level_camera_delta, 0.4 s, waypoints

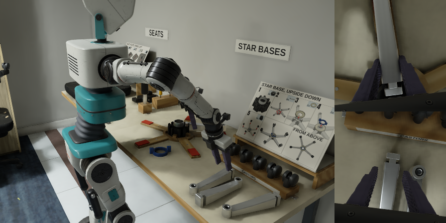R 245 614 1012, 31 93 22, 57 0 -82, 50. L 164 630 1452, 29 96 -1, -4 0 -100, 37. Base. Camera 692, 0 35 94, 100 -1 0

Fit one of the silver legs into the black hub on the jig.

R500500500 L500510499500501499490 B500500500
